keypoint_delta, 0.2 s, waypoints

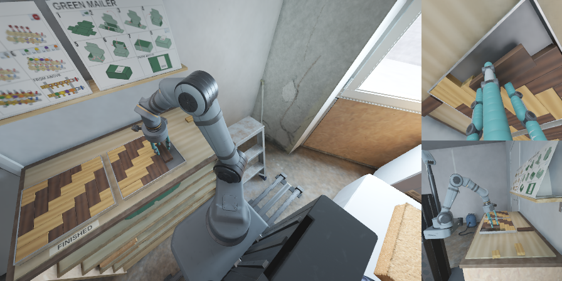R -264 592 470, -14 97 18, 60 23 -77, 52. Base. Camera 659, 0 75 66, 100 0 0

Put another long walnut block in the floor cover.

R499514501505502493493497508 B500500500
